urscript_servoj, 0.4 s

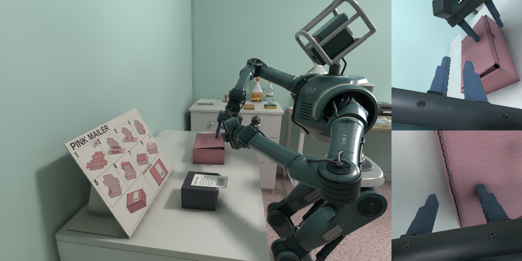R joints 113 25 -117 110 -90 63 -14, 452 -67 85, 25 4 -97, 96 12 25, 58. L joints 41 67 -50 126 -69 20 -111, 438 99 174, 42 -89 -19, -37 2 -93, 20. Torso joints 315. Base. Camera 379 1068 483, 17 -94 -30, -98 -18 -1
servoj([1.9730, 0.4392, -2.0412, 1.9234, -1.5769, 1.1013, -0.2420]) # right
rq_move(120) # right
servoj([0.7177, 1.1621, -0.8808, 2.1916, -1.1964, 0.3476, -1.9358]) # left
rq_move(208) # left
set_torso([0.315])
set_base([0.000, 0.000, 0.0000])

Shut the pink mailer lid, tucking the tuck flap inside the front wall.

servoj([1.9382, 0.4305, -2.0501, 1.9014, -1.5643, 1.0995, -0.2637]) # right
servoj([0.7175, 1.1607, -0.8808, 2.1899, -1.1957, 0.3482, -1.9372]) # left
set_base([0.000, 0.000, 0.0002])
